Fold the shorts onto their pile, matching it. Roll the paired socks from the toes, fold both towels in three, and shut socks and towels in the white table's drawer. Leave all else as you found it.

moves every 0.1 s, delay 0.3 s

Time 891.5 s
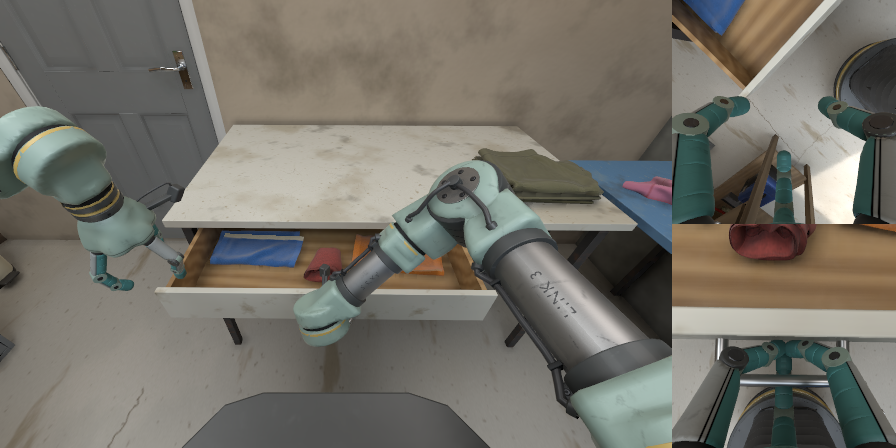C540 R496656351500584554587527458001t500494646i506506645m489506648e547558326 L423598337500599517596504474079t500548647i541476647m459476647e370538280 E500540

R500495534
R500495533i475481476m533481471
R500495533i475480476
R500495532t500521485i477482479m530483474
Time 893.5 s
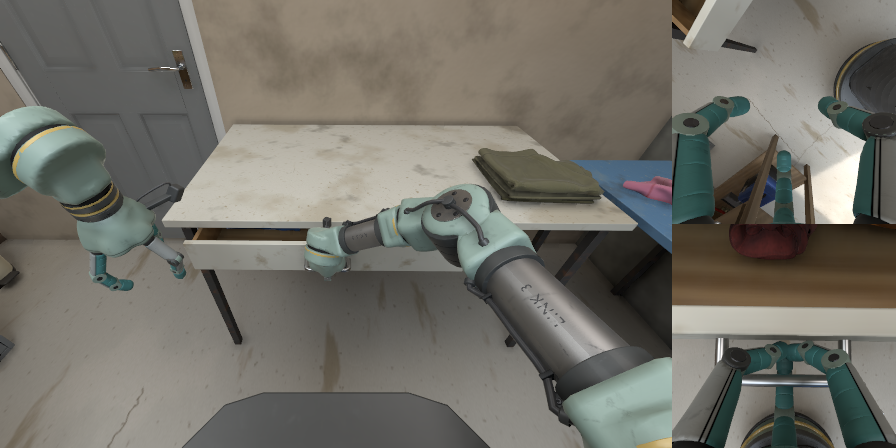C540 R497656390500584554587527458000t500498644i502507643m492505646e545567325 L423598337500599517596504474079t500548647i541476647m459476647e370538280 E500540

R500495512t500505497i495493496m512492493
R500495511t500499500i502497501m504496498
R500495508t500499500i502498501
R500495507
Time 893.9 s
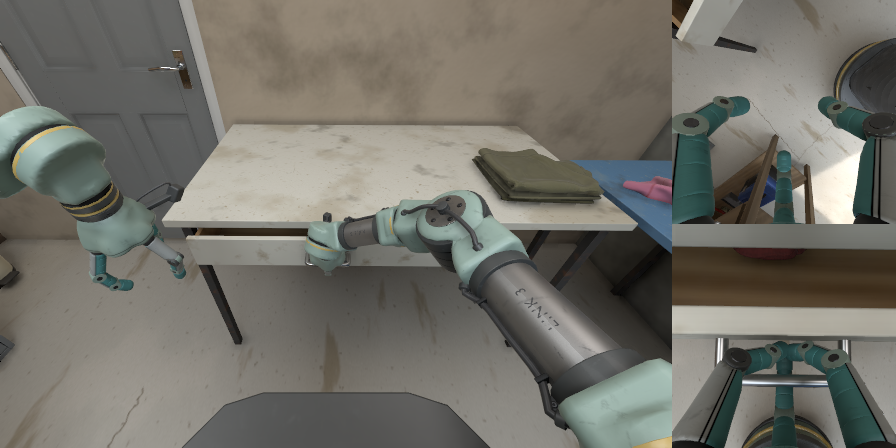C540 R497656394500584554587527458000t500497645i503507644m492505647e544569325 L423598337500599517596504474079t500548647i541476647m459476647e370538280 E500540

Rt500505497i495494496m511492494
Rt500516490i483487486m524485483
Rt500524483i473481475m534480471
Rt500524483i474481475m533480470
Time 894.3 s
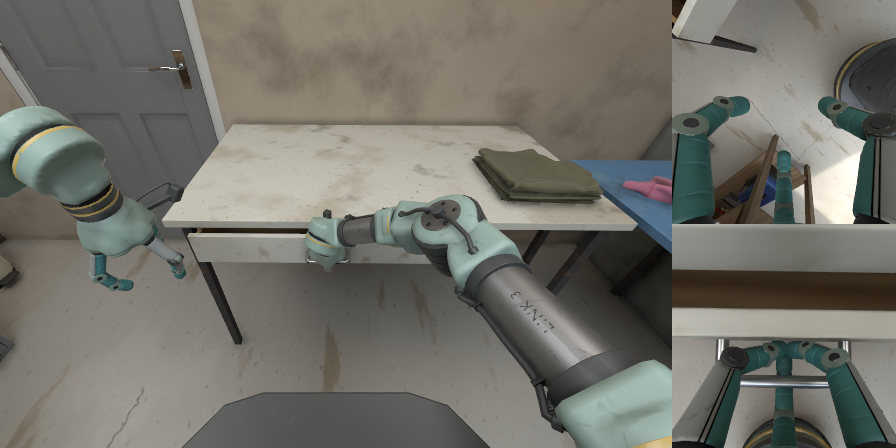C540 R497656397500584554587527458001t500495645i505507645m490506647e543570324 L423598337500599517596504474079t500548647i541476647m459476647e370538280 E500540

hold
Rm533481471
Rt500523484i475480476
R500495502
R500495503t500520486i477482479m530482474
R500495505t500514491i484486487m524486483
R500494506t500508495i491490493m516490490
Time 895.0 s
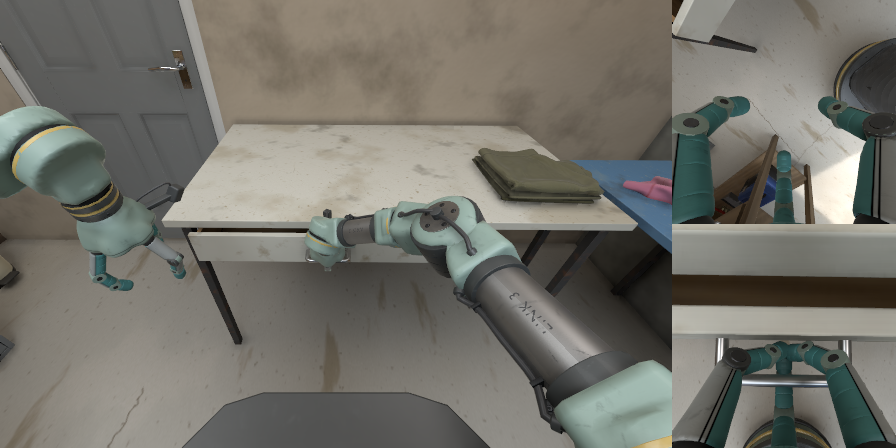C540 R497656397500584554587527458000t500498644i502507644m492505646e543570324 L423598336500599517596504474079t500548647i541476647m459476647e370538280 E500540

R500494508t500501499i499495499m508495496
R500494509t500498500i503497501m504497498
R500495509i502498500
R500495509i501498500m506496497
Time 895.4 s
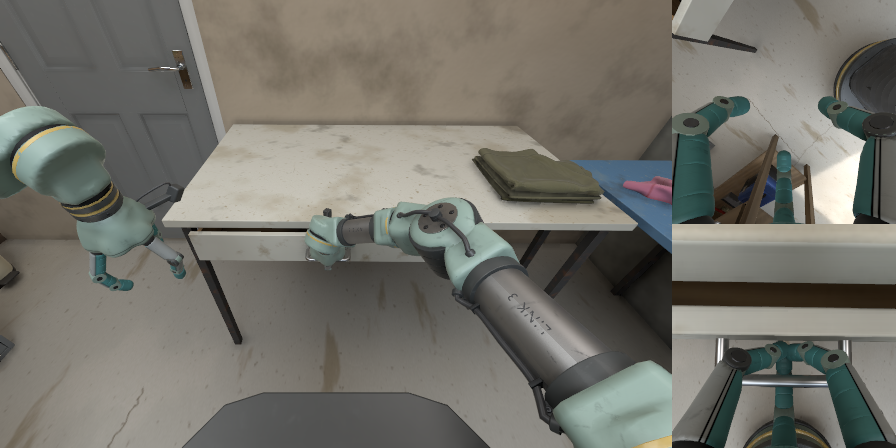C540 R497656398500584554587527458000t500497645i502508644m492505647e542571324 L423598336500599517596504474079t500548647i541476647m459476647e370538280 E500540

R500495509t500510494i489491492m518489489
R501495509t500520487i478484481m529483477
R501495508t500524483i473481474m534480469
R501494508t500523484i474481476m533481471
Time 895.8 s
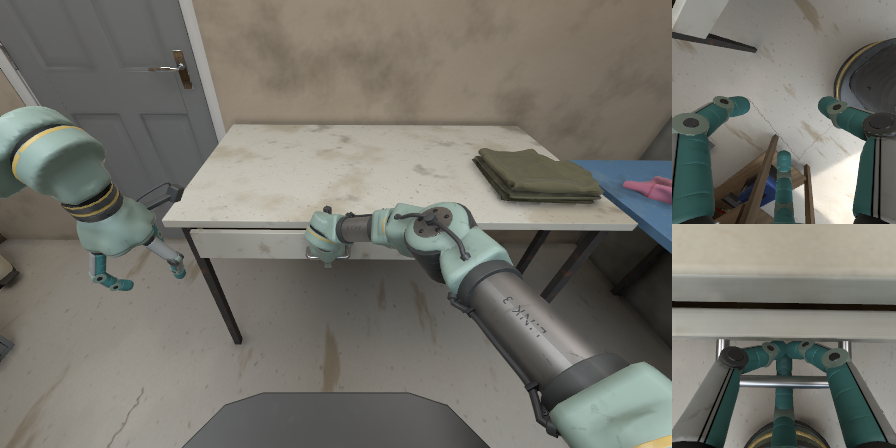C540 R497656401500584554587527458001t500495645i505507645m490506648e540573324 L423598337500599517596504474079t500548647i541476647m459476647e370538280 E500540

R500494506t500523484
R500494505
Rm533481471
Ri475479476
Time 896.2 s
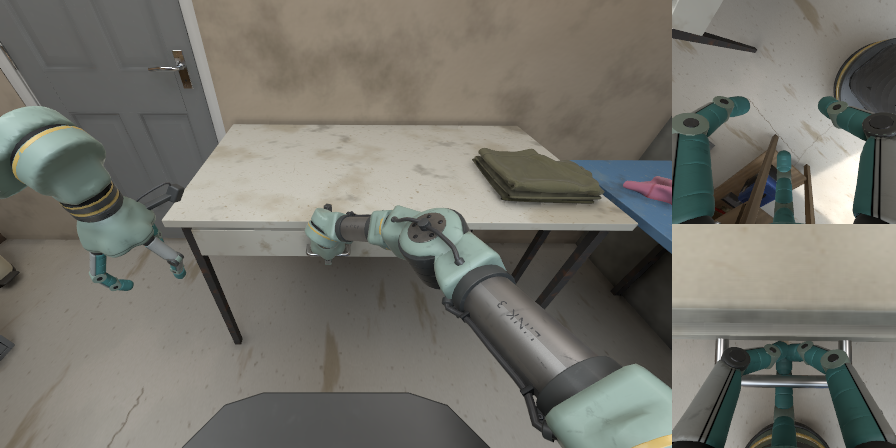C540 R497656404500584554587527458000t500498644i502507643m492505646e538575323 L423598336500599517596504474079t500548647i541476647m459476647e370538280 E500540

Rt500520486i478481479m530482475
Rt500514491i484485487m524485483
Rt500508495i492490493m516490490
Rt500501499i499495499m508494496
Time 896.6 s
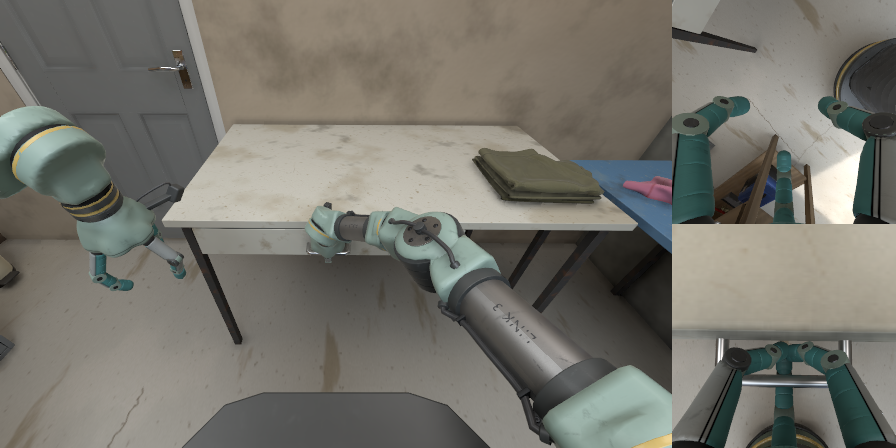C540 R497656405500584554587527458000t500498644i502508644m492505646e537576322 L423598336500599517596504474079t500548647i541476647m459476647e370538280 E500540

Rt500498501i503497501m504496498
R500495500t500499500
R500497499i501498500
R500499499t500505497i495495496m512492493
R500500499t500515490i483487486m524485482
Rt500524483i473481475m533480470
Rt500524483i474481475m533481471
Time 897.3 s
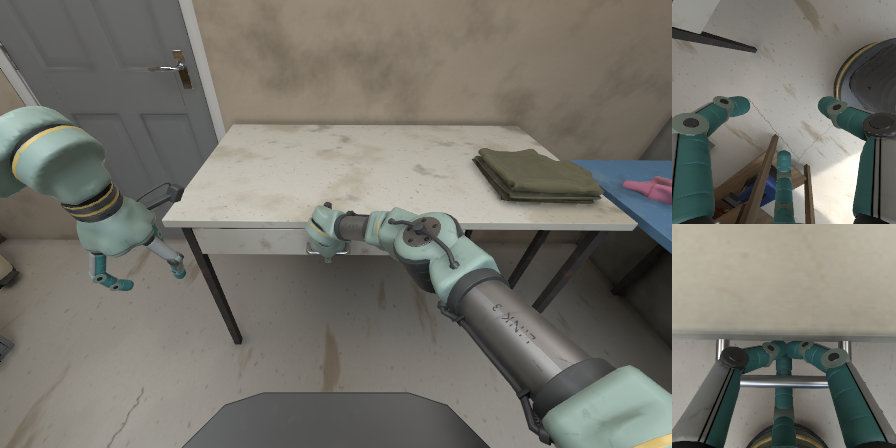C540 R497656405500584554587527458001t500495645i505507645m490506648e537576322 L423597336500599517596504474079t500548647i541476647m459476647e370538280 E500540

Rt500524484
hold
hold
hold
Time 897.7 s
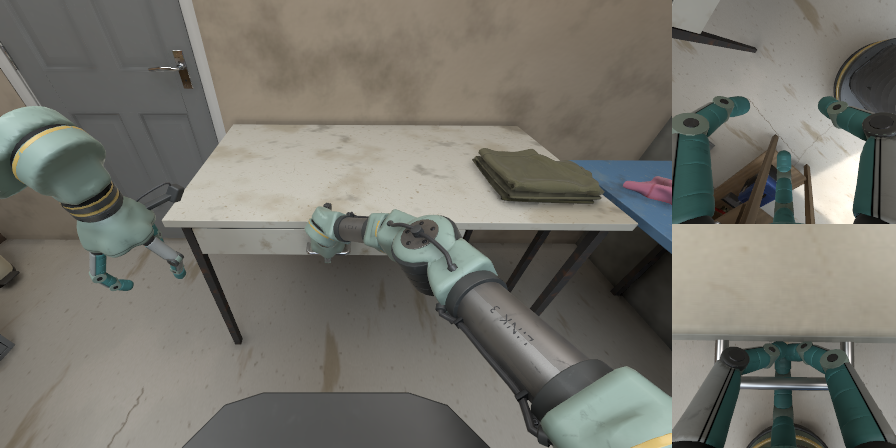C540 R497656405500584554587527458000t500497644i501507643m492503646e536577322 L423598336500599517596504474079t500548647i541476647m459476647e370538280 E500540

Rt500524483i475479476m502499496
Rt500524484m493504500
Ri476479476m493504500
Rm493505499
Rt500520485m491507501
Rm492510501
Rm490510501
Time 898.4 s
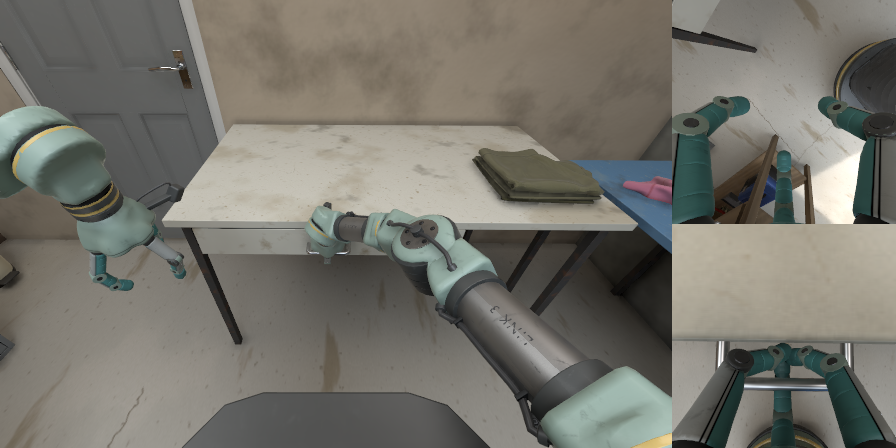C540 R497656405500584554587527458006t500503643i494510641m483507647e536577322 L423598337500599517596504474079t500548647i541476647m459476647e370538280 E500540

Rm488508501
Rm488507500
Rm488507499
Rm488507499
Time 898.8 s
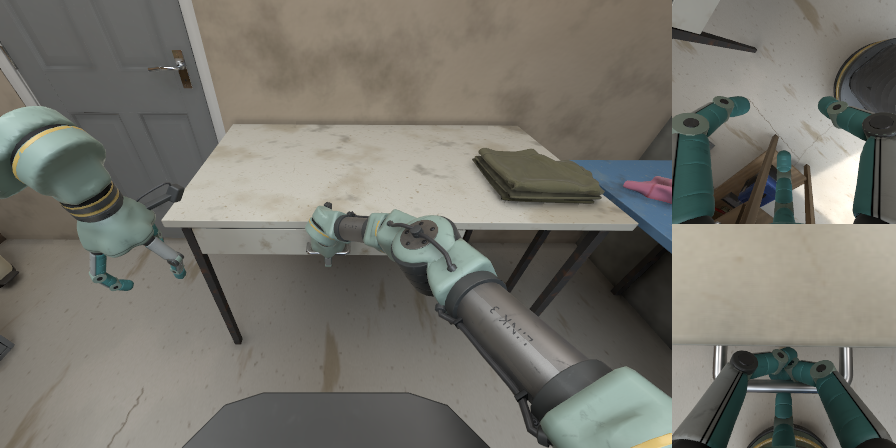C540 R497656405500584554587527458024t500507640i481502630m471517648e536577322 L423598336500599517596504474079t500548647i541476647m459476647e370538280 E500540

Rm489506499
Rm493504499
hold
hold
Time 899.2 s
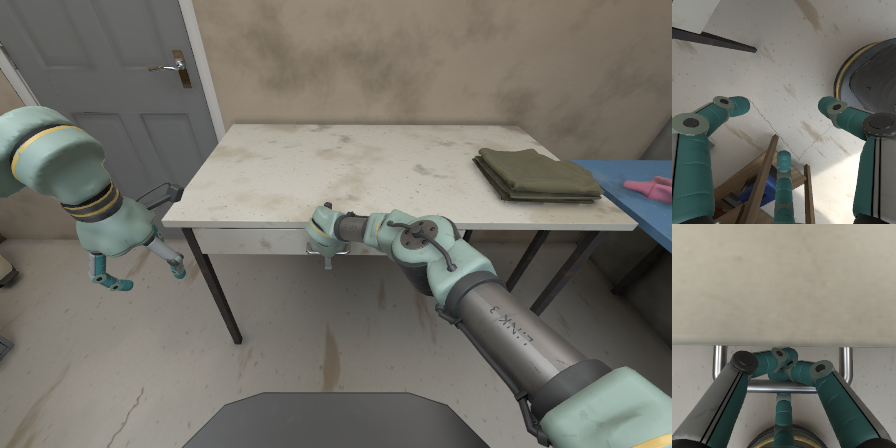C540 R497656405500584555587527458035t500508639i481501629m457525648e536577322 L423598336500599517596504474079t500548647i541476647m459476647e370538280 E500540

R499493494
R499488492
R500482490
R501476488
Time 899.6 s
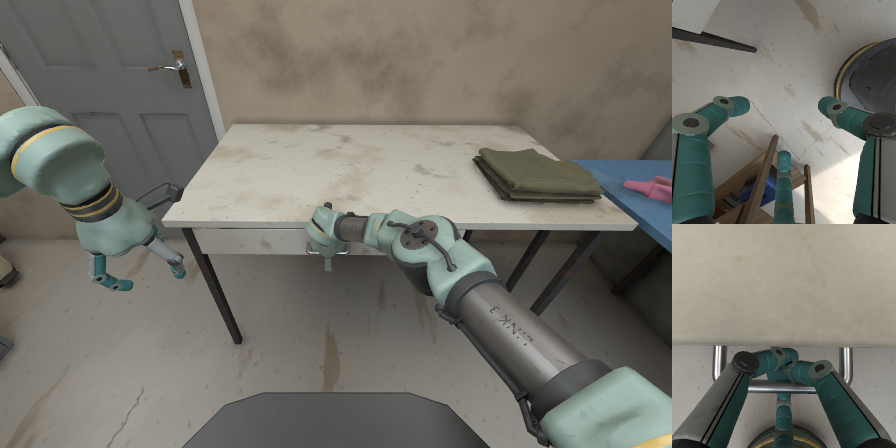C540 R497656405500584555587527458040t500509639i480500629m452528647e536577322 L423598336500599517596504474079t500548647i541476647m459476647e370538280 E500540

R501474486
R501474486
R502474488
R502475490
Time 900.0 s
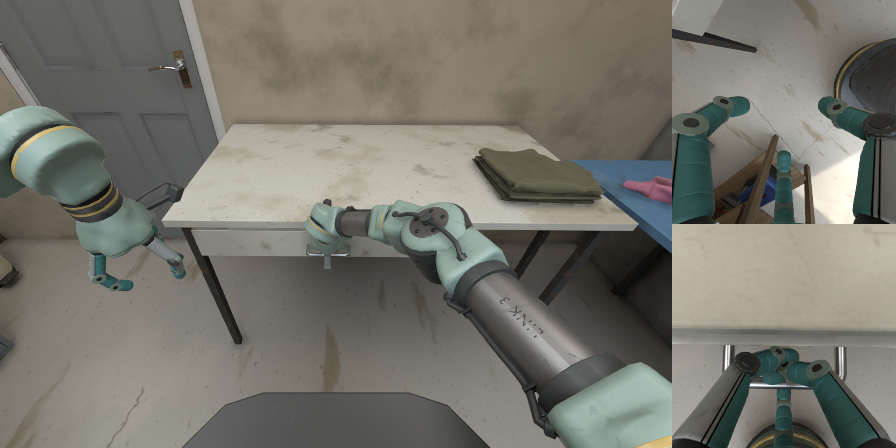C540 R496651403500584555587527458043t500510638i477495624m451528647e540570324 L423597336500599517596504474079t500548647i541476647m459476647e370538280 E500540

R502479491
R502483492
R501488494
hold
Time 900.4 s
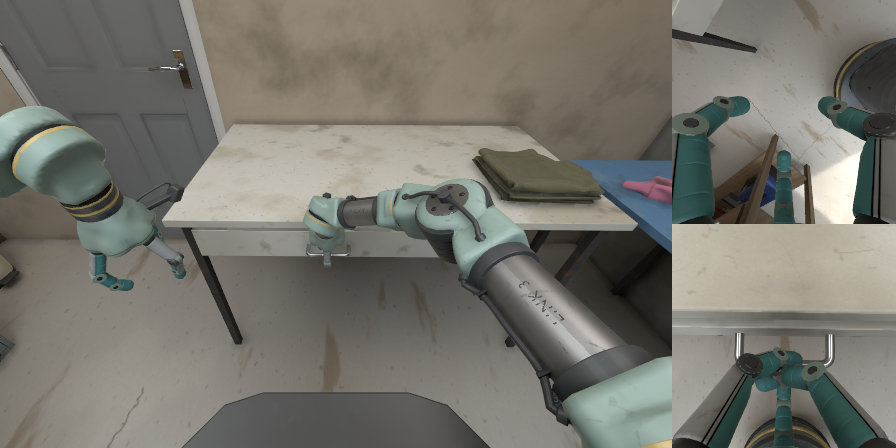C540 R497644400500584555587527458048t500513635i474492619m451528647e544562325 L423598337500599517596504474079t500548647i541476647m459476647e370538280 E500540

hold
hold
hold
R501499498501500500500t500477510i534515525m532482500
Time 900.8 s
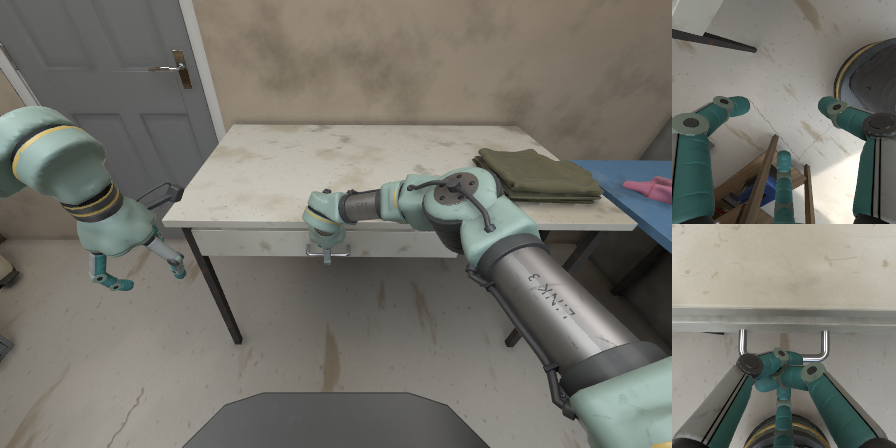C540 R497641399500584554587527458048t500513635i474492619m451528647e545560326 L423598337500599517596504474079t500548647i541476647m459476647e370538280 E500540

R501500498503500500500t500469511i540517527
R501501498505500500500t500475509i537519524e496500500
R501502498506500500500t500484504i526512513
R501502497507500500500t500494501i512504504
R501503496507500500500t500498499
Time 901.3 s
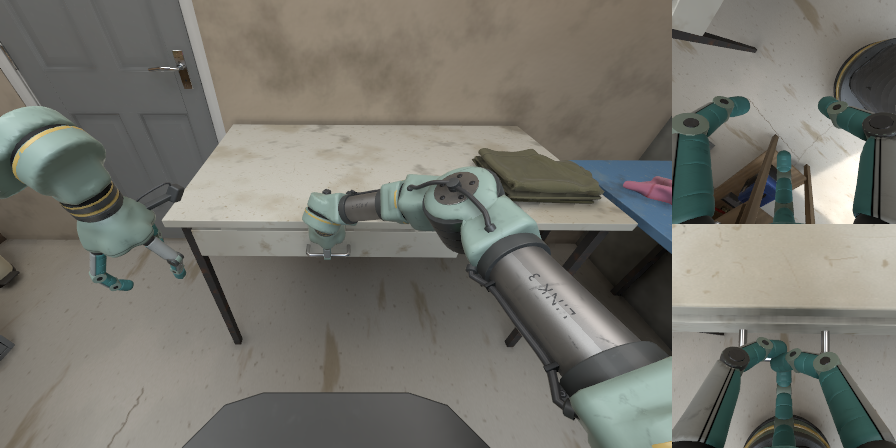C540 R497641399500583556587528459014t500486646i505506642m480512647e545560326 L423598337500599517596504474079t500548647i541476647m459476647e370538280 E500540

R501503497508500500500t500500499
R501504497509500501500
R501505497509500501500
R501505496509500500500
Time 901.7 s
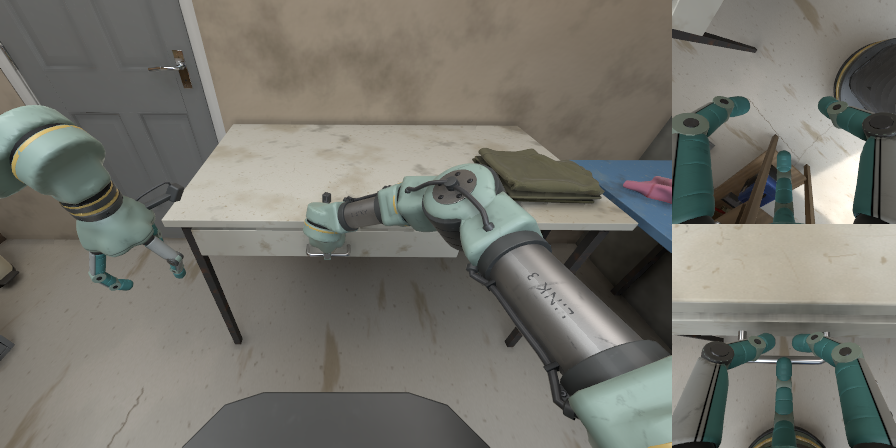C540 R497642399501578562587531461022t500481646i516509646m483510647e545559326 L423597337500599517596504474079t500548647i541476647m459476647e370538280 E500540

R501504496509500500500
R501504496509500500500
R501503497508500500500
R501503497507500500500
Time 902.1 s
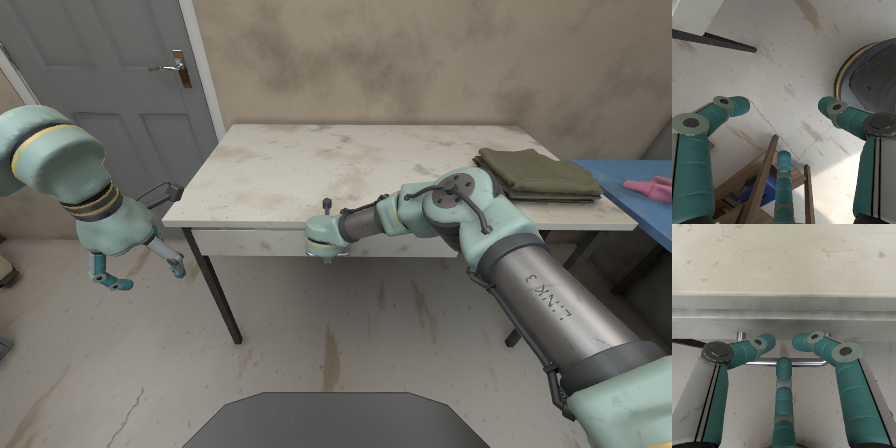C540 R497644398500572569587534464022t500481646i516509646m483510647e545560326 L423597337500599517596504474079t500548647i541476647m459476647e370538280 E500540

R500501498506500500500
R500501498505500501500
hold
hold
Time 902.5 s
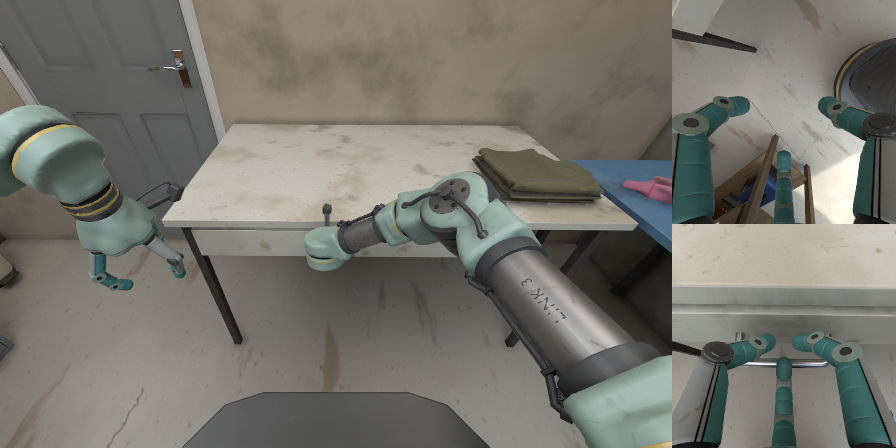C540 R497645398500566575587537467022t500481646i516509646m483510647e545562325 L423597337500599517596504474079t500548647i541476647m459476647e370538280 E500540

hold
hold
hold
R501499500
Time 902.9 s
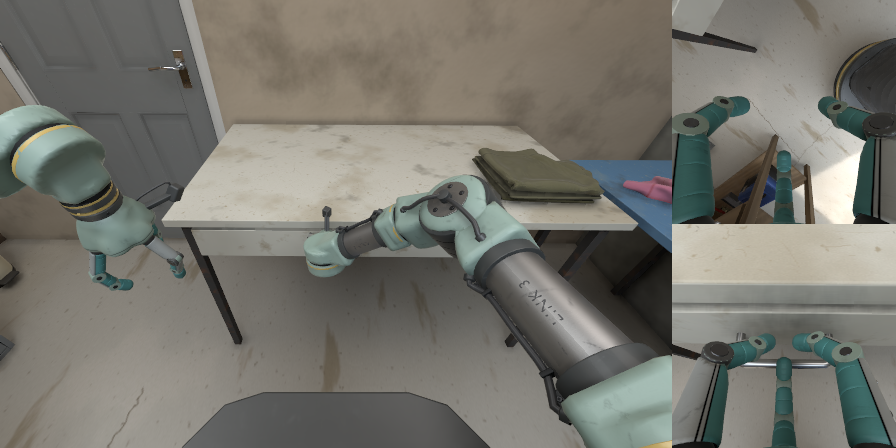C540 R496645398500564577586539468022t500481646i516509646m483510647e545563325 L423597337500599517596504474079t500548647i541476647m459476647e370538280 E500540

R501499502
R501498504
R501498505
R501498507
R501498507
R501498508
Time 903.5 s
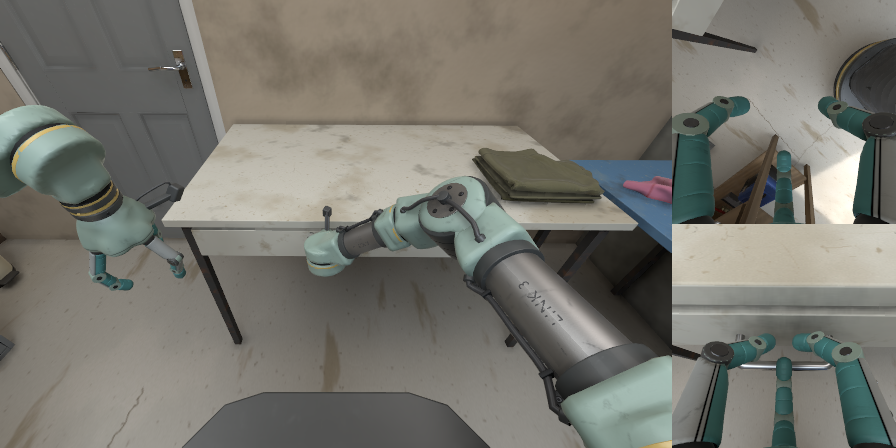C540 R497645399500564577586539468022t500481646i516509646m483510647e545563325 L423597337500599517596504474079t500548647i541476647m459476647e370538280 E500540

R501498508
R501498508
R501498508
R502498508t500498501
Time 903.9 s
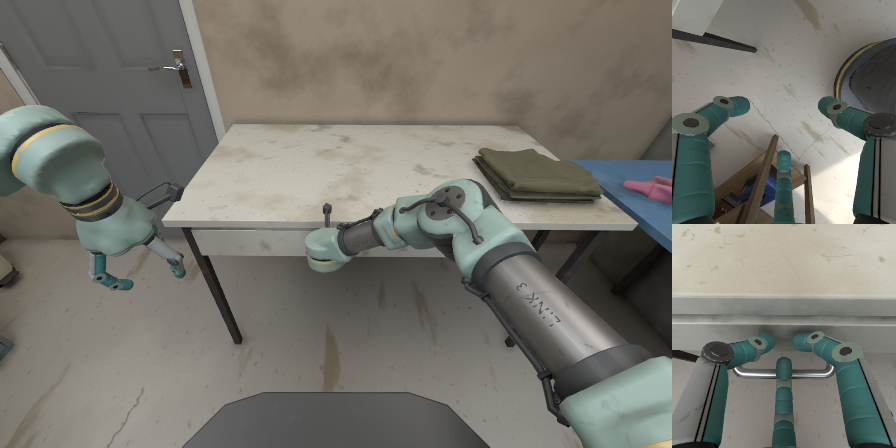C540 R497645401500564577586539468022t500481646i516509646m483510647e544564325 L423597337500599517596504474079t500548647i541476647m459476647e370538280 E500540

hold
R502498504i501499501
Rt500497502
Rt500496502
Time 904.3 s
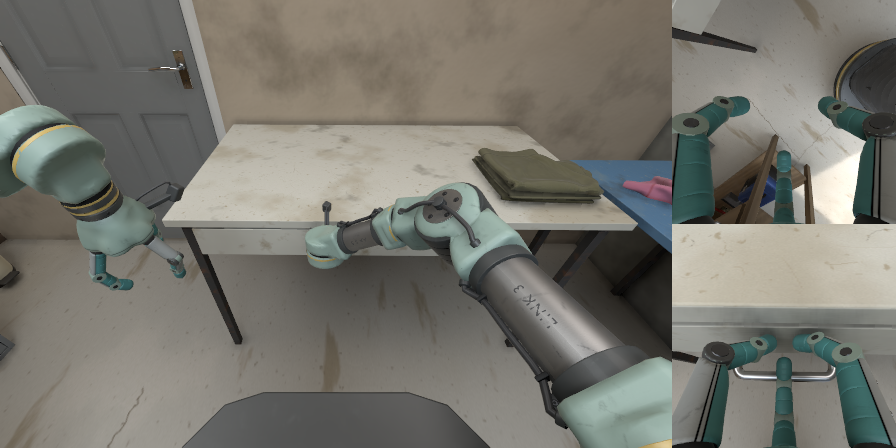C540 R496645404500564576586539468021t500483646i516510646m483510647e543566325 L423597337500599517596504474079t500548647i541476647m459476647e370538280 E500540

Ri502499501
hold
Rt500496502
R502498500t500495502
R502495497
R502491492i503500500
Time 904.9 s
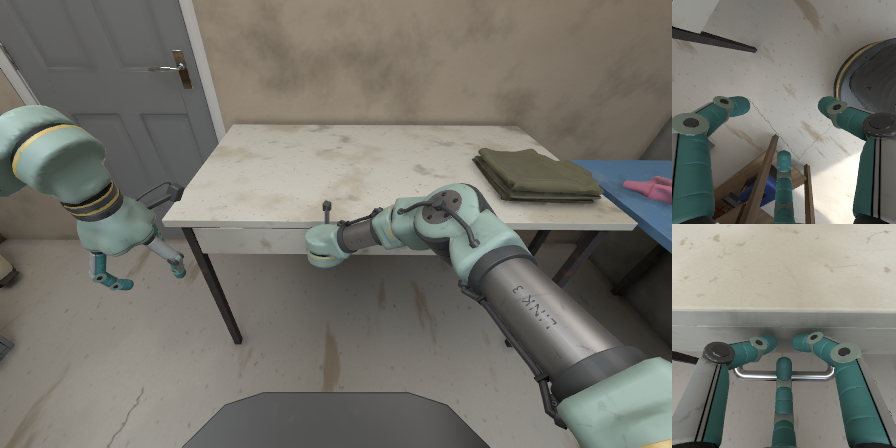C540 R496645404500564576586539468021t500482646i516509647m483510647e543566325 L423597337500599517596504474079t500548647i541476647m459476647e370538280 E500540

R502485486
R502482480i500501499
R501479476t500502499
R501479475t500503499
R501481478t500503499i499500500e501477500
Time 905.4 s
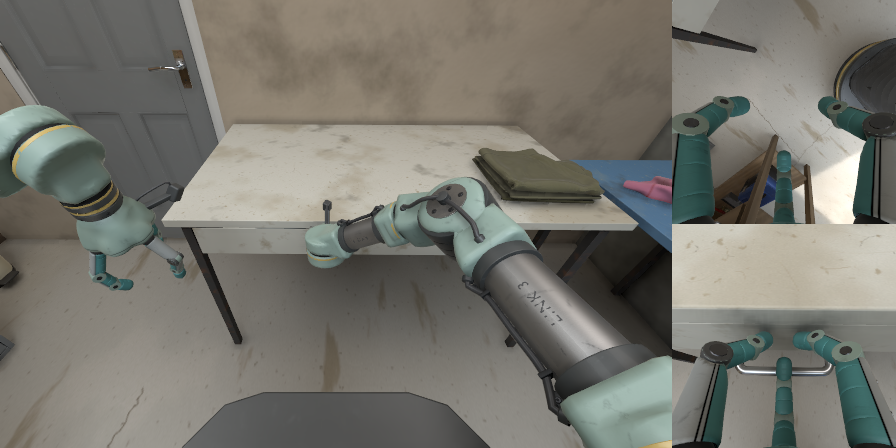C540 R497643401500564577586539468025t500478648i518509647m483510647e544564325 L423597337500599517596504474079t500548647i541476647m459476647e370538280 E500540

R501485483e500481499
R501490489e499488499
Re498497500
hold
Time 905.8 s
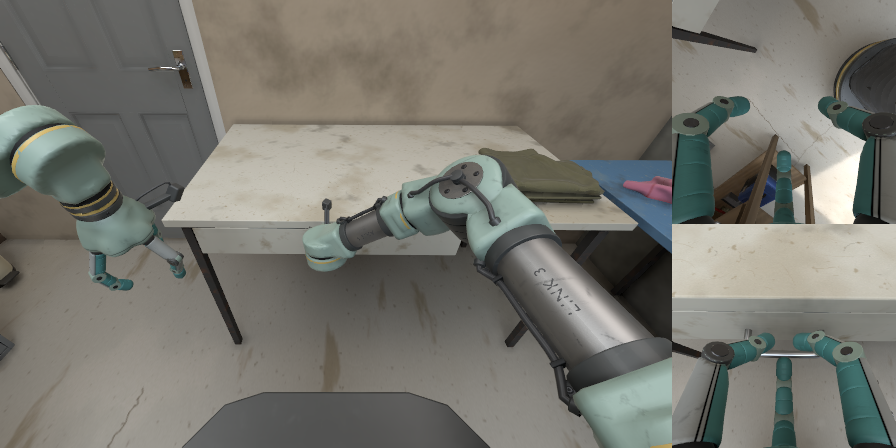C540 R497637394500564577586539468022t500481647i517509646m483510647e547554326 L423597337500599517596504474079t500548647i541476647m459476647e370538280 E500540

L501498499
hold
hold
R505495495499500499500t500496500i503502500m497502500 Lt500504500i504498500m496498500
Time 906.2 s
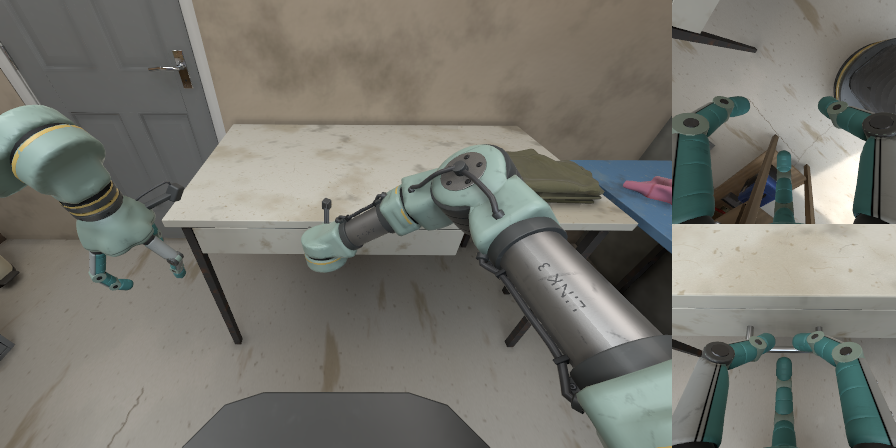C540 R497636393500564577586539468022t500481647i517509646m483510647e547553326 L423597337500599517596504474079t500548647i541476647m459476647e370538280 E500540

R509490490497499499500t500488500i511506500m489506500 Lt500512500i511494500m489494500
R514484484496499498500t500480500i518510500m483510500 Lt500520500i517490500m483490500
R519481480494498498500t500476499i522513500m478513500 Lt500524500i522488500m478487500
R522478476493498498500t500474499i524514500m476514500 Lt500522500i520488499m480488499
R526476474492498498500t500474500i524514500m476514500 Lt500513500
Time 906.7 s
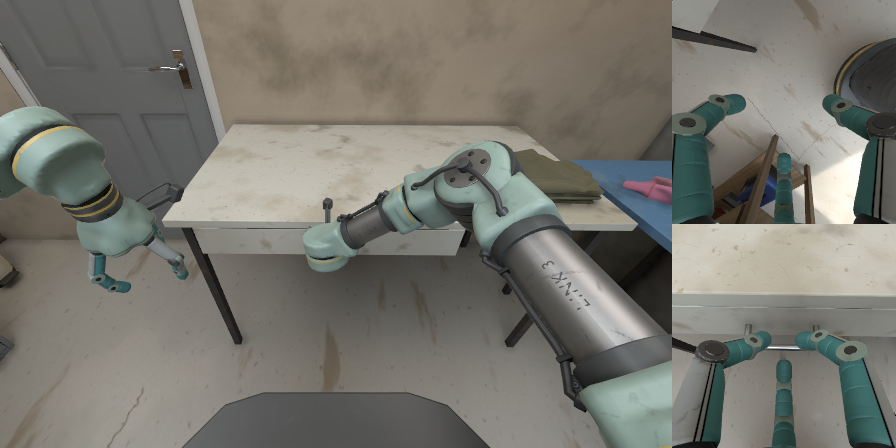C540 R498634391500566575587537467043t500469647i525514646m475515647e549550325 L423598336500599517596504474102t500559647i551471647m449471647e370538280 E500540

R528475472491498498500t500474500i524514500m476514500 Lt500506499
R530474471490497497500t500473499i524514499m476514499 Lt500503499m498499500
R531475471490497497500t500484500 Lt500502499
R532476471490497497500i509505499 Lt500501500
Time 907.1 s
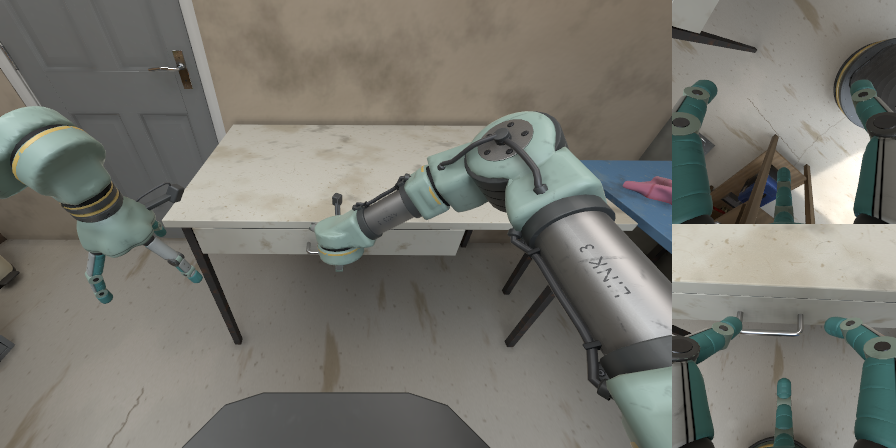C540 R504629384500571571588533467102t500440647i551529647m449529648e554543325 L423598337500599517596504474142t500580647i570459647m430459646e370538280 E500540

R533477472491497498500t500496500
R535478472491497498500t500498499
R538478471490497498500e545481484
R542478469489497498500t500501500e551483481
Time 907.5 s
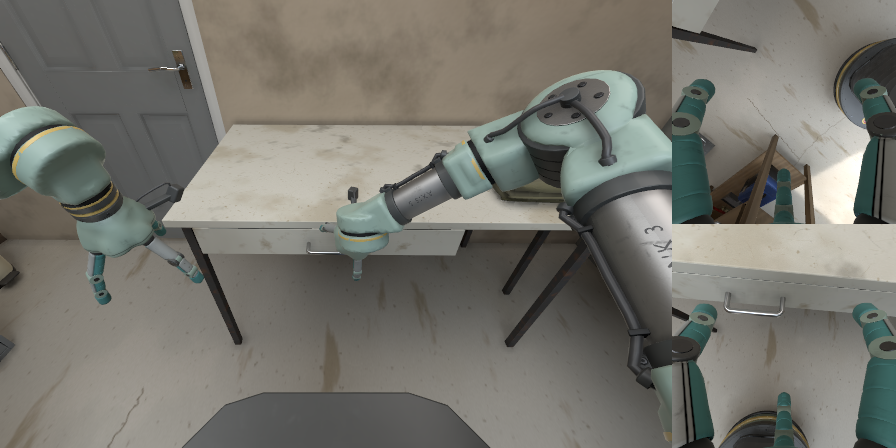C540 R515621374500578562590527467142t500419647i571541646m429541646e567530321 L422598337500599517596504474142t500583646i571459646m429459647e370538280 E500540

R545478468489496498500e558491479
R548478467488496498500e559491475
R550478467488496498500e561497472
R552478467488496498500e558495468
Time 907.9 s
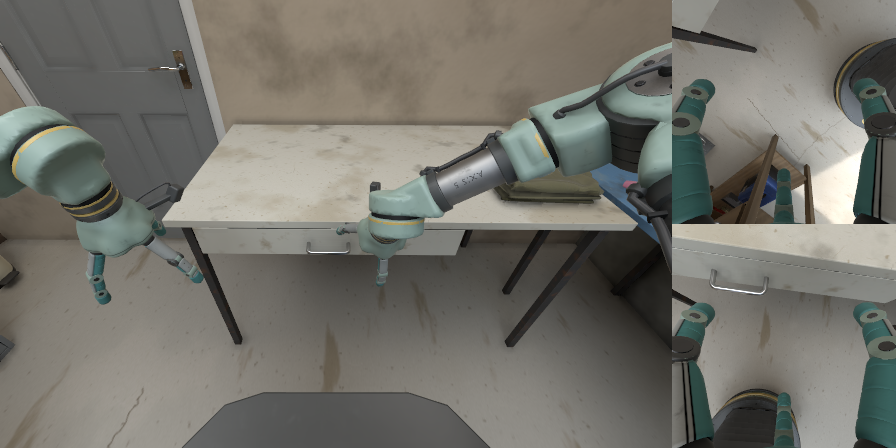C540 R527614365500584554592521467142t500418646i571541646m429541646e582524315 L422597337500599517596504474142t500582647i571459646m429459647e370538280 E500540

R552478467488496498500e558499466
R552479467488496498500e555501464
R551480468489496499500
R549482469489496499500e545504463
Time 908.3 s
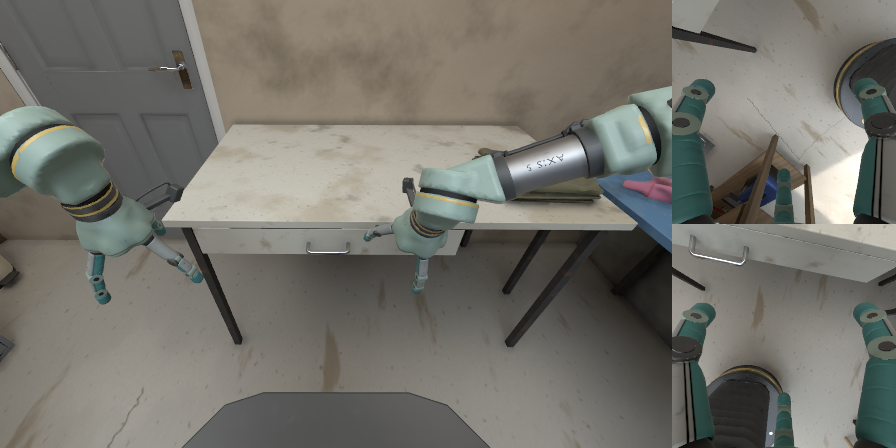C540 R540609356499590544594516469142t500418647i571541646m429541646e596522308 L422597337500599517596504474142t500582647i571459646m429459647e369538280 E500540

R547482471490497498500e541506464
R544484473490497498500
R539486476491497498500
R535487479492497499500e524506474
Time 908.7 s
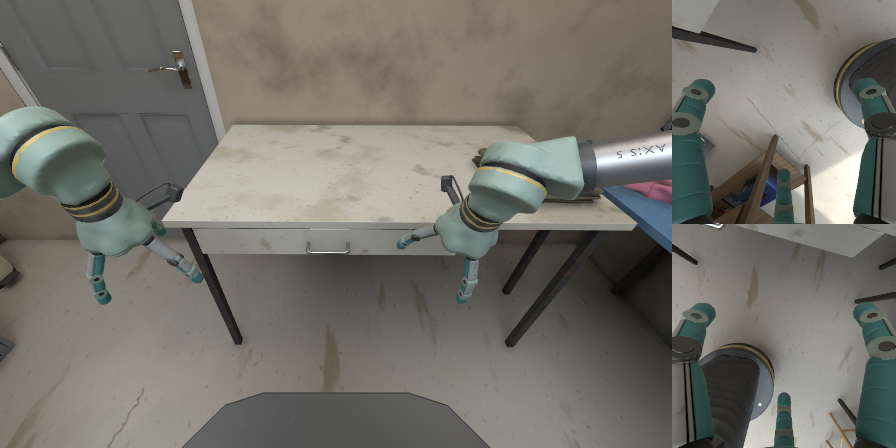C540 R557602345499595532595511472142t500418647i571541646m429541646e616523294 L422598337500599517596504474142t500582647i571459646m429459647e369538280 E500540

R529490483493498499500e520510480
R523492486495499499500
R515495491
hold
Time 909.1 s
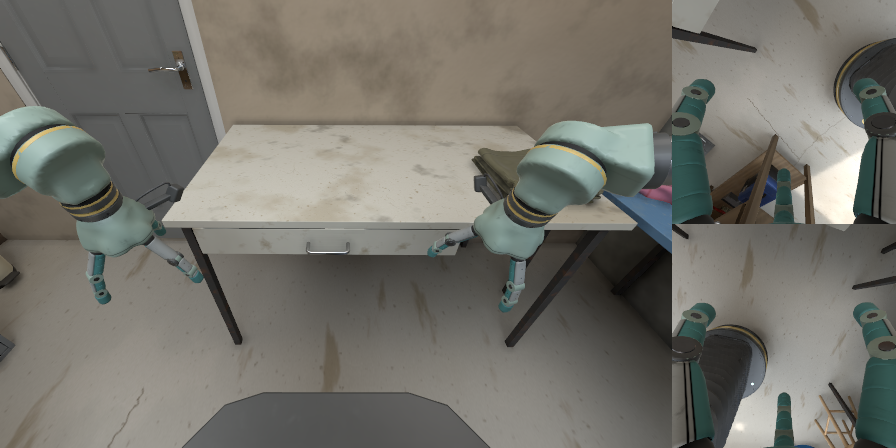C540 R569599338499597524596507474142t500418647i571541646m429541646e625525284 L422597337500599517596504474142t500582647i571459646m429459647e369538280 E500540

hold
R501498498
hold
hold
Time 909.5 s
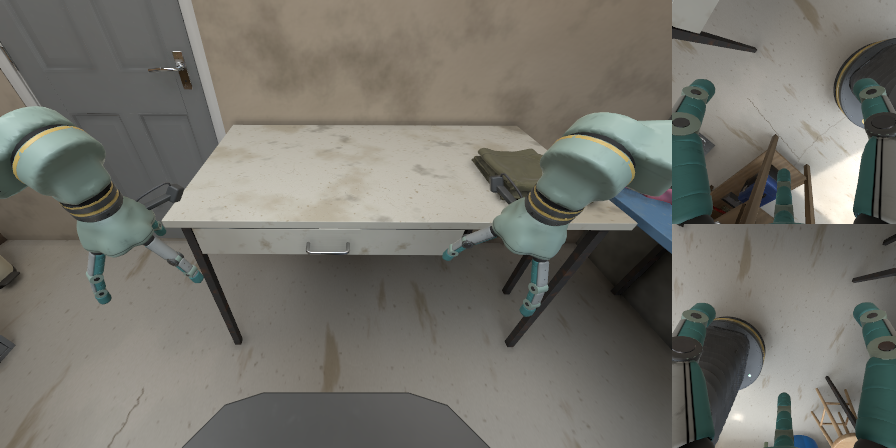C540 R572598336500598521596506474142t500418647i571541646m429541646e627526281 L422597337500599517596505474142t500582647i571459646m429459647e369538280 E500540

hold
hold
hold
hold
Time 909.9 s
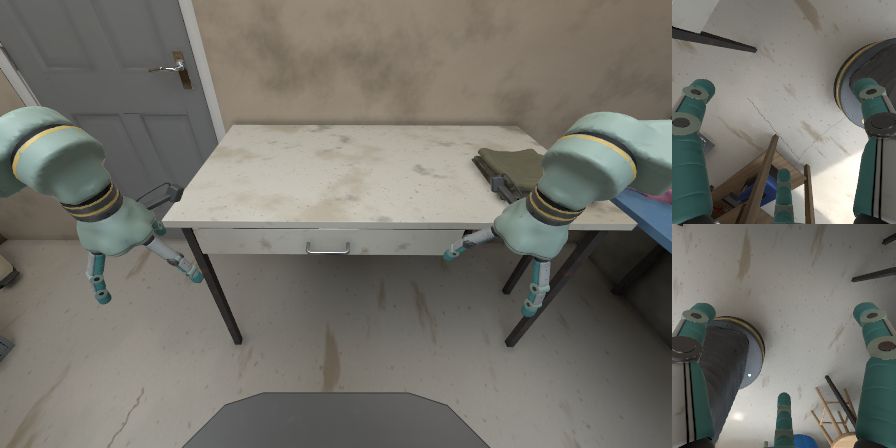C540 R572598336500598521596506474142t500418647i571541646m429541646e627526281 L422597337500599517596505474142t500582647i571459646m429459647e369538280 E500540

hold
hold
hold
hold
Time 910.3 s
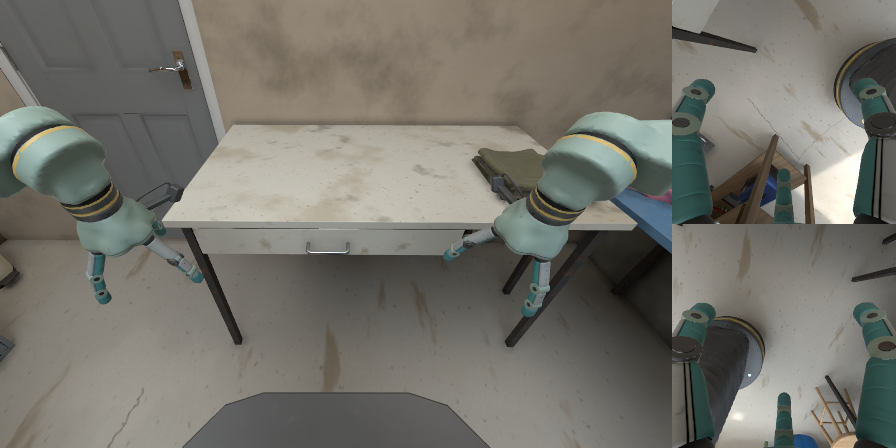C540 R572598336500598521596506474142t500418647i571541646m429541646e627526281 L422597337500599517596505474142t500582647i571459646m429459647e369538280 E500540

done
